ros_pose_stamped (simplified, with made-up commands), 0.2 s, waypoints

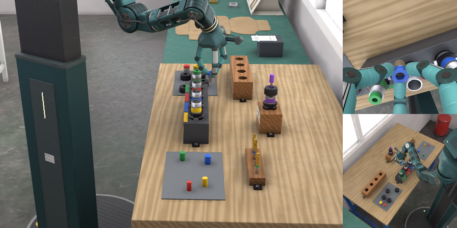R 120 -503 162, 0 0 -100, -94 34 0, 19, tips 0 -18 151, 16 9 152, -16 9 152. Base. Camera -1469 -1361 849, 76 49 -42, 54 -84 -1
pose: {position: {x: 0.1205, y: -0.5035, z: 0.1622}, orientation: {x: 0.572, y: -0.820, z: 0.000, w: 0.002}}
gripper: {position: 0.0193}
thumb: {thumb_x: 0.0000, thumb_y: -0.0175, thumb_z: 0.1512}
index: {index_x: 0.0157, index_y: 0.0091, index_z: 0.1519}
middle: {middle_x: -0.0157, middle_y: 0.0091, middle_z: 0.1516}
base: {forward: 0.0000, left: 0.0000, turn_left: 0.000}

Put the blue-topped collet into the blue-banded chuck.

pose: {position: {x: 0.0693, y: -0.5041, z: 0.1781}, orientation: {x: 0.572, y: -0.820, z: -0.001, w: 0.003}}
gripper: {position: 0.0046}
thumb: {thumb_x: 0.0000, thumb_y: -0.0067, thumb_z: 0.1458}
index: {index_x: -0.0002, index_y: 0.0001, index_z: 0.1436}
middle: {middle_x: 0.0001, middle_y: -0.0003, middle_z: 0.1426}
base: {forward: 0.0002, left: 0.0000, turn_left: 0.000}
